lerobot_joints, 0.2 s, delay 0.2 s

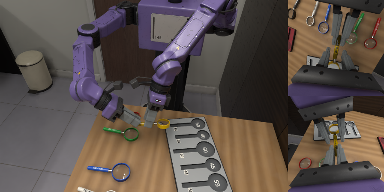R joints 92 21 85 49 122 83 -122, 651 -30 134, -5 81 -59, 92 27 29, 13. L joints 136 -8 23 74 1 -46 143, 639 12 135, 36 -19 -91, -92 -25 -31, 38. Torso joints 667. Camera 1122 124 733, -70 -18 -69, -25 97 0
{"right_j1.pos": 91.6, "right_j2.pos": 21.3, "right_j3.pos": 85.3, "right_j4.pos": 48.5, "right_j5.pos": 122.3, "right_j6.pos": 82.9, "right_j7.pos": -122.5, "right_grip.pos": 14, "left_j1.pos": 136.4, "left_j2.pos": -8.3, "left_j3.pos": 23.4, "left_j4.pos": 73.9, "left_j5.pos": 0.8, "left_j6.pos": -45.8, "left_j7.pos": 142.5, "left_grip.pos": 40, "t1.pos": 666.7}

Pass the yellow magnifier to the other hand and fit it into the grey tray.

{"right_j1.pos": 91.5, "right_j2.pos": 21.3, "right_j3.pos": 85.3, "right_j4.pos": 48.5, "right_j5.pos": 122.3, "right_j6.pos": 82.9, "right_j7.pos": -122.5, "right_grip.pos": 0, "left_j1.pos": 136.4, "left_j2.pos": -8.3, "left_j3.pos": 23.4, "left_j4.pos": 73.8, "left_j5.pos": 0.8, "left_j6.pos": -45.8, "left_j7.pos": 142.5, "left_grip.pos": 0, "t1.pos": 666.7}
